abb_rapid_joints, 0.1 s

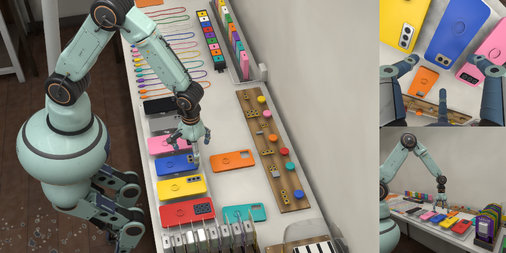R joints 29 20 118 8 34 -127, 347 -205 82, 0 0 -100, -3 100 0, 104, tips 0 -60 147, 52 30 147, -52 30 147. Torso joints 243. Base. Camera 210 -1424 1458, 8 69 -72, 98 -17 -6
MoveAbsJ [29.2,19.8,118.2,7.9,34.3,-127.0], vmax, fine, tool0;
g_MoveTo 104.1;
Set_thumb [0.0,-59.9,146.9];
Set_index [52.0,29.9,147.3];
Set_middle [-52.1,30.2,147.0];
Set_torso [243.2];
Set_base [0.0,0.0,0.0];

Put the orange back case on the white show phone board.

MoveAbsJ [25.5,24.2,109.4,6.5,38.2,-121.2], vmax, fine, tool0;
g_MoveTo 119.3;
Set_thumb [0.0,-67.6,146.3];
Set_index [58.6,34.0,146.4];
Set_middle [-58.6,34.2,146.1];
